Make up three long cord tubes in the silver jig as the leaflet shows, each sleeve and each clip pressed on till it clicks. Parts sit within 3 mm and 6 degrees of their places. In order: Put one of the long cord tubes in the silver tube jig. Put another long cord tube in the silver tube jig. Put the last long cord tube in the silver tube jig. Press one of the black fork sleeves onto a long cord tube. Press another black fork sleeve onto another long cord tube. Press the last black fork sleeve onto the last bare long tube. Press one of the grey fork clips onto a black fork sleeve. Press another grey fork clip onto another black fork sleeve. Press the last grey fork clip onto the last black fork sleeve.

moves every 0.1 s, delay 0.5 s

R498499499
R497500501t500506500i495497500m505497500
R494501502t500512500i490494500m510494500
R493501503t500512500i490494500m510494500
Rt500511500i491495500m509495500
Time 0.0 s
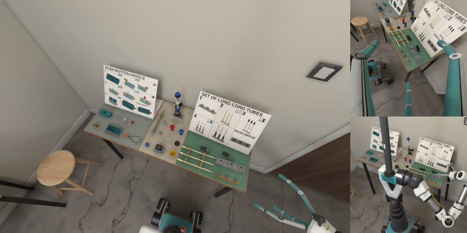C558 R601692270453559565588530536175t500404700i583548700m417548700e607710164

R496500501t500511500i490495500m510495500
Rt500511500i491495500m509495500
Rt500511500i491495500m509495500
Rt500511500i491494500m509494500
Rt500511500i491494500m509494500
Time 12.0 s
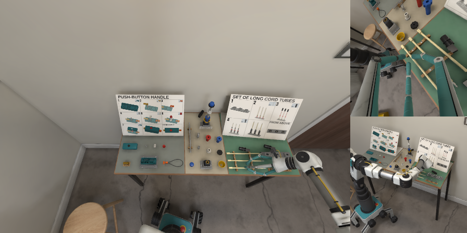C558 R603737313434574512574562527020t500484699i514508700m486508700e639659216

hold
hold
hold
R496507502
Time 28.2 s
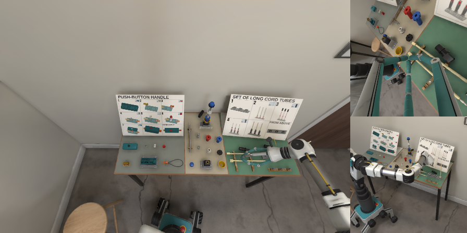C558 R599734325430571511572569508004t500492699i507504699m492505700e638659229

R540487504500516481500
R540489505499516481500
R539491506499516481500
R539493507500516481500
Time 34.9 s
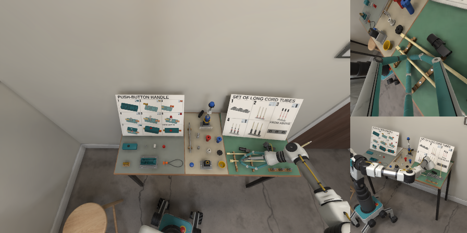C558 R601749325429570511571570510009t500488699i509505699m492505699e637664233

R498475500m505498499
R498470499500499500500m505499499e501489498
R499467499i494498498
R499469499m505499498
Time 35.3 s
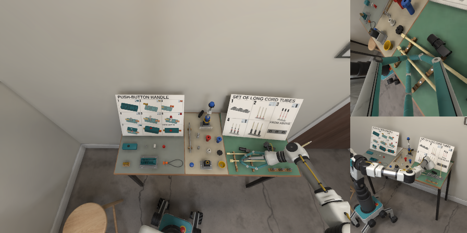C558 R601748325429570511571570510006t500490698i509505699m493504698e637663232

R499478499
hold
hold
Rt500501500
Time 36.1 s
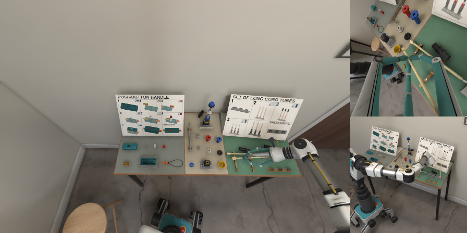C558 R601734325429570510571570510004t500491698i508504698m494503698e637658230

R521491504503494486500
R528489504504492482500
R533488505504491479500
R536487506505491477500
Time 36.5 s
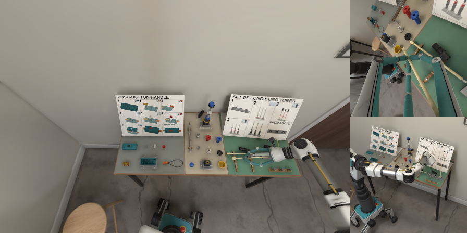C558 R601734325429570510571570510005t500490698i508504698m494503698e637658230

R537487506505490477500i494499498
R539486507505490477500
R539487506505490477500e499490504
R539487506505491477500i495497498m505499498e499489503
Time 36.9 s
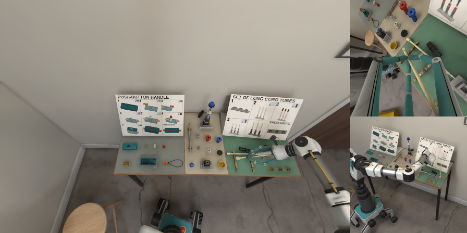C558 R609732326440579508579558518005t500490698i508504698m494504698e637655231

R538489506505491477500t500503499m502498499
R537489506505490477500t500502500i499496500m500499501
R536490505505490477500
R535491505505490477500i499496500m500499500
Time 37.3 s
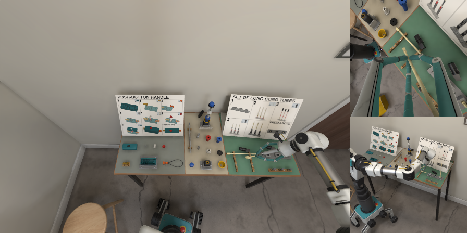C558 R621730328457590507588539528004t500490698i508505698m494504698e637653232

R533492504505490477500t500504499i498496499m501499499
R531493504505490476500
R528495504505490476500
R526496504505491477500
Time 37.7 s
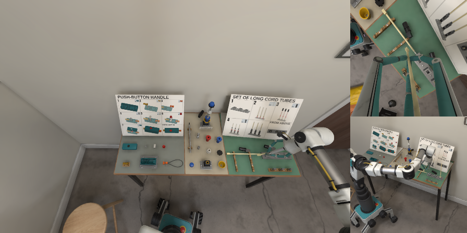C558 R635727330480598509591515539003t500489699i506506698m496504698e637650232

R522498503505492480500t500504499i498495499
R517501502504493483500
R510507501503495488500e501503494
R505511500502497493500i497495498m500499500
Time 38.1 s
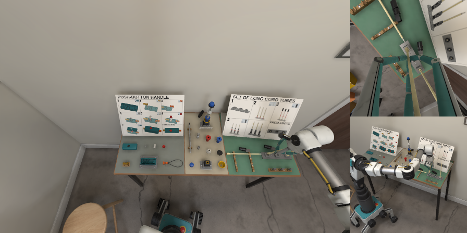C558 R648725332504599514587490549003t500490699i507505699m496503698e637649230

R502510500
hold
hold
hold
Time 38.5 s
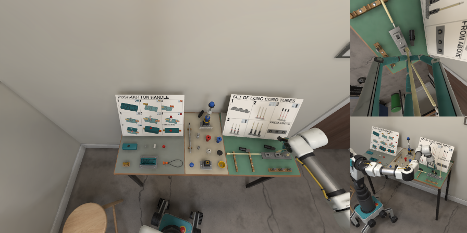C558 R657724334524595520577469556003t500490699i507505699m496503698e638651227

hold
R499498500498504501500t500505498m500499500
R500498501496508503500
R501498502494514505500
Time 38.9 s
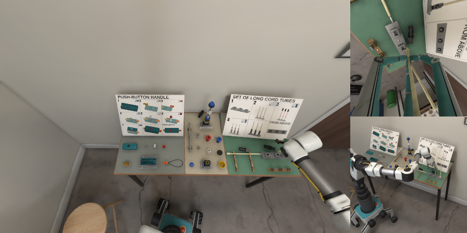C558 R660728334529593522573463557003t500490699i507505699m496503698e638652226

R501499502492517507500i497494498
R501499502491520508500
R501498502490520508500i496494498m504498499
R501498502491519508500
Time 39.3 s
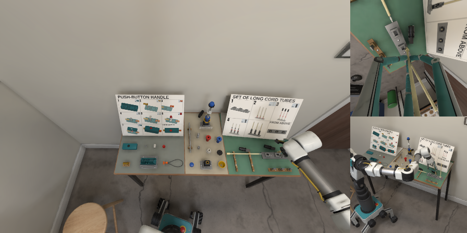C558 R660728334529593521575464556003t500490699i507505699m495503698e638652227

R500498501493515506500m502499499
R499498501495510504500
R499498500t500504499i497495498m500500499
hold
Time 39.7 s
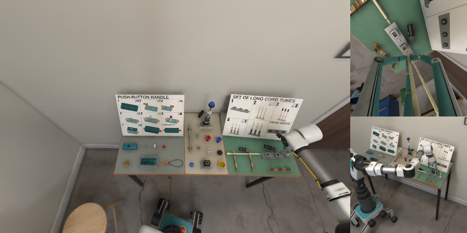C558 R660729334525597508586475544003t500490699i507505699m495502698e636650235

hold
hold
hold
R499498499500501499500
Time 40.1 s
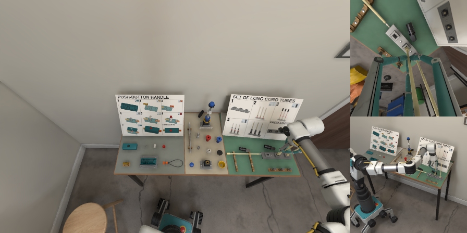C558 R660729334518598496594484531002t500490699i507505699m496502698e633649244

R499499499
R498500499
R498501499500501500500
R499502500
R499503500
R499505500
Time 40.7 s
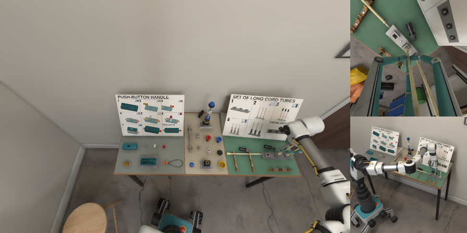C558 R661729334518598495594484530003t500490699i507505699m495502698e633649245

R499506499t500505498i496494498m502499500
R499505499
hold
hold
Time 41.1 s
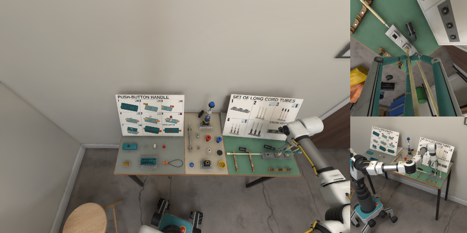C558 R661730334518598495594484529003t500490699i507505699m495502698e633650246

R498499499
hold
hold
R499502499e499499503
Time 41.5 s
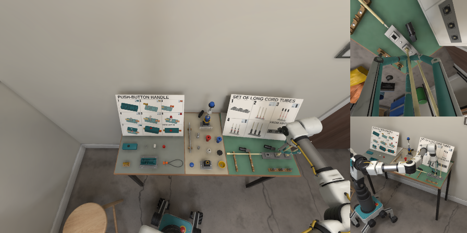C558 R661731334518598495594484529003t500490699i507505699m496502698e633650246

R499504499t500504499i497496498
R499504499t500501500i499498500m501500500
Rt500499500i501500500m499500500
Rt500499500i501501500m499501500
Rt500498500i502501500m498501500
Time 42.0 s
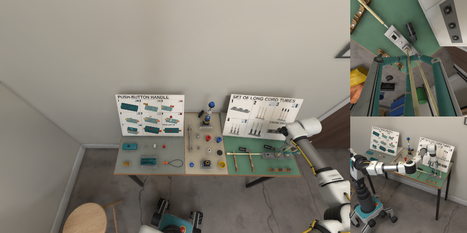C558 R660732334518598495594484529002t500490699i507505699m496502698e633651246

Rt500498500i502501500m497502500
Rt500495500i505502500m493504500
Ri505502500m492505501
Ri504502500
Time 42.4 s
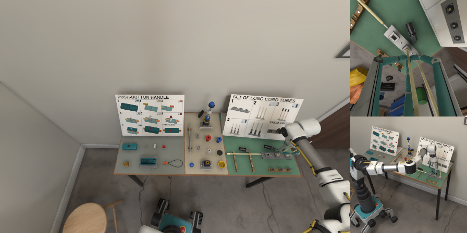C558 R661733333518598495594484529005t500488699i508506699m495503698e633650246

hold
hold
Rm499501500
hold
hold
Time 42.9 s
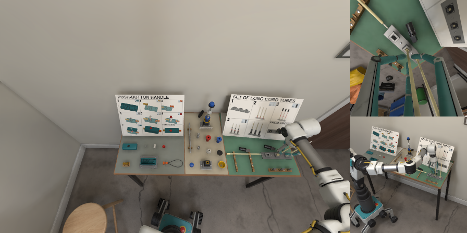C558 R661733333518598495594484529019t500483699i514508699m487508699e633650246

R490492498
R480487497
R471484497501500503500t500504499i495497498m506497498
R466487497502501507500t500501500i499500500m501499500
R462495498503502513500t500503499i496498499m504497499
R460502499505503519500t500498501i502501501m497501501
R457506499506504523500i502501501m498501501
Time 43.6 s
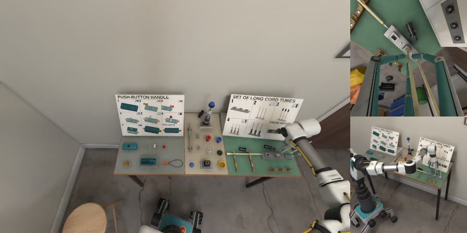C558 R659733333518598495595484528021t500483699i515509699m485509699e633650245

R456508499506504525500e504509489
R456509499506504525500e504510489
R457511500507504525500e504511489
R457511500507504525500e504513488
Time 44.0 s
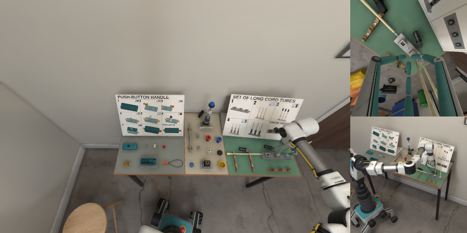C558 R650730333512599497596489528016t500485699i512507698m488507699e634649243

R457511500507504526500e503514488
R457512499507504526500
R459512500507504526500
R460512499507505525500
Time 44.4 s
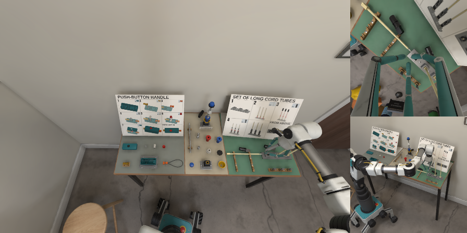C558 R635733333487599503596512524019t500484700i514508699m486508700e635651239

R462511500507504524500
R466509500506504522500
R473508500505503518500
R482504500503502512500
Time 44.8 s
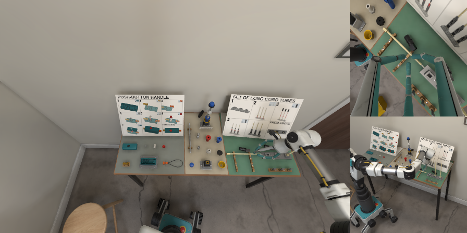C558 R618737334457590513589539521019t500484700i514508699m486508700e637657234

hold
R495499499
hold
hold
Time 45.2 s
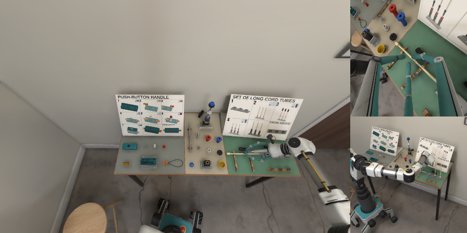C558 R605740335437575521578560521019t500484700i514508699m486508700e637663232

hold
R494507501499500499500
R491515502497501498500
R489519503
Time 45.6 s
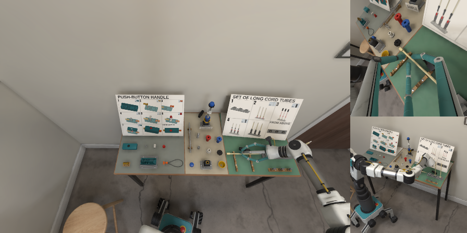C558 R601741335432569523573565521019t500484700i514508699m486508700e637664231

R490517502498501498500
R492514501
R493511501499500499500e498502508
R495508501
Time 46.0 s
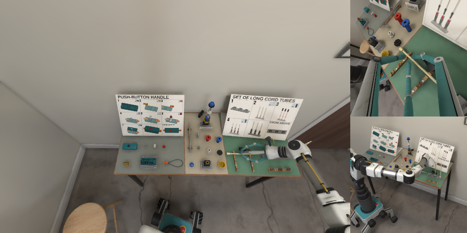C558 R600743336432570522573565520019t500484700i514508699m486508700e637664232

hold
hold
Rt500503500i498499500m503499500
Rt500505500i496498500m504498500
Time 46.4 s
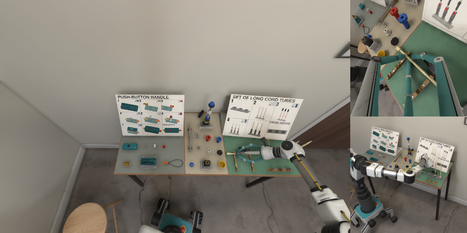C558 R598748336433571521574564518019t500484700i514508699m486508700e636666234

Rt500505500i496497500m504498500
Rt500500499i496497500m504498500
R499499499t500503499i498499499m503499499
Rt500507498i495497498m506497498
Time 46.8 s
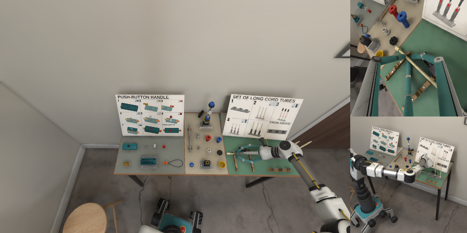C558 R598749336433571521574564518019t500484700i514508699m487507699e636665235

R499498499
R499494499i495497498m505497498
R499490499i494497498
R499485499t500504499m505497498
R499481499
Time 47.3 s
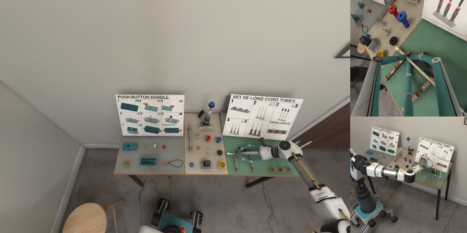C558 R597749336433571521574564518008t500488699i509505699m492504699e636665235

R498476500
R498471500i494498498m507498498
R498468500
R499469499t500501500m507499498
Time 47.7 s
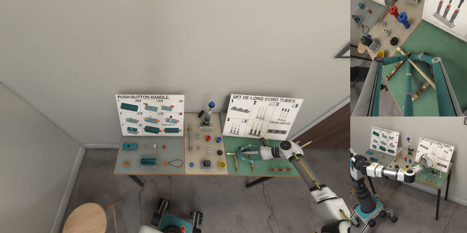C558 R598747336433571521574564518005t500491699i508504699m493504699e636665234

R499477499
Rm507499497
Rt500502499i494499498
hold
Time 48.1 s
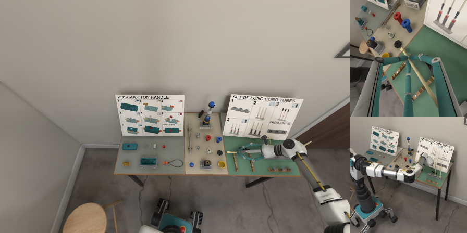C558 R598739336433572521575564518004t500491699i508504699m493503699e637662232

Ri493499498
Rt500501500m507499498
R499498499500500499500
R505497499499500496500
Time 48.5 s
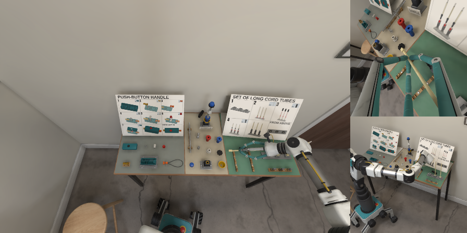C558 R598734336433572521575564518005t500491699i508504699m493504699e637661232

R512494499498499491500
R521491499496499486500e499487507
R527488500495499482500i493498497
R532488499494499479500
